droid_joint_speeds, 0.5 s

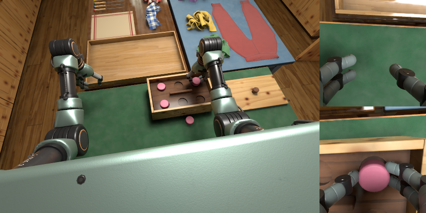R joints 22 5 82 5 -101 89, 542 -272 102, 4 0 -100, 1 -100 0, 35, tips 0 -26 145, 12 25 146, -12 28 147. L joints 27 3 81 3 -106 90, 564 257 144, 4 0 -100, 1 -100 0, 46, tips 0 32 146, 12 -31 147, -12 -31 146. Torso joints 807. Base. Camera 114 -9 769, 41 -6 -91, -15 -99 0

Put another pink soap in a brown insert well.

[0.00, 0.00, -0.01, 0.00, 0.01, 0.00, 0.84, 0.000, 0.000, 0.000, 0.000, 0.000, 0.000, 0.000, -0.002, -0.001, 0.00, 0.00, 0.00, 0.00, 0.00, 0.00, 0.64, 0.000, 0.000, 0.000, 0.000, 0.000, 0.000, 0.000, 0.000, 0.000, 0.000, 0.000, 0.000, 0.000]
